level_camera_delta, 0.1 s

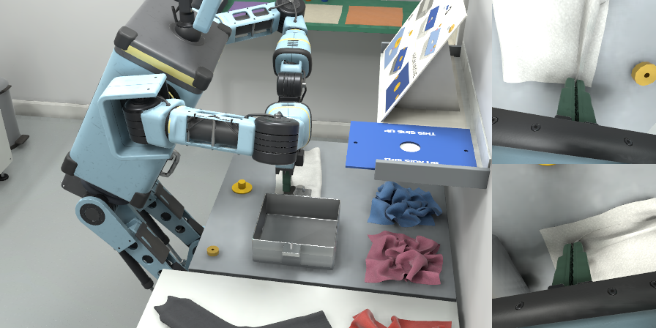R 88 1016 1488, 0 100 0, 19 0 98, 2. L 106 1020 1708, 0 100 0, -99 0 13, 2. Base. Camera 1041, -1 53 85, 100 2 0

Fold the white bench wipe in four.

R499504500500500500502 L501503500500500501498 B500500500
